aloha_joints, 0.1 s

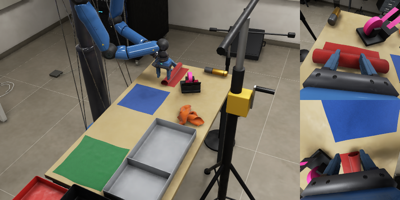R joints -32 12 87 0 -99 -58, 445 9 89, 0 0 -100, -100 0 0, 60. L joints -13 -26 100 -29 -22 -146, 429 178 57, 82 0 -57, 0 -100 0, 60. Torso joints 845. Base. Camera 1190 -1476 1165, -40 69 -60, 89 46 -6
[-0.222, -0.453, 1.750, -0.497, -0.388, -2.550, 0.64, -0.551, 0.204, 1.520, 0.004, -1.724, -1.019, 0.64, 0.845, 0.000, 0.000, 0.000]

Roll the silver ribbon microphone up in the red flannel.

[-0.222, -0.448, 1.726, -0.581, -0.344, -2.469, 0.63, -0.551, 0.203, 1.521, 0.004, -1.725, -1.019, 0.64, 0.845, 0.000, 0.000, 0.000]
